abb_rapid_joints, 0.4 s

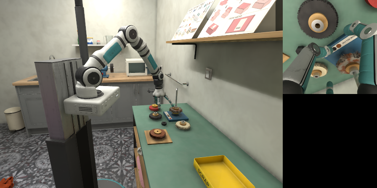R joints -51 44 98 -7 33 42, 432 443 934, 10 3 -99, 96 25 11, 134, tips 0 -3 143, 51 -16 147, 66 90 134, -65 89 134, -51 -17 146. Torso joints 784. Base. Camera 493 -767 1413, -17 94 -30, 98 18 0
MoveAbsJ [-51.4,43.9,97.7,-6.5,33.5,42.0], vmax, fine, tool0;
g_MoveTo 133.7;
Set_thumb [0.0,-2.7,142.9];
Set_index [50.8,-16.1,146.6];
Set_middle [65.7,89.7,134.4];
Set_ring [-65.4,89.3,134.3];
Set_little [-50.9,-16.6,146.4];
Set_torso [783.7];
Set_base [0.0,0.0,0.0];

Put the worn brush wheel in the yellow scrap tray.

MoveAbsJ [-48.8,49.1,87.3,-5.5,38.6,39.2], vmax, fine, tool0;
Set_thumb [0.0,-2.0,142.9];
Set_index [51.4,-16.4,147.2];
Set_middle [65.5,89.7,134.5];
Set_ring [-65.4,88.8,135.0];
Set_little [-51.0,-16.6,146.3];
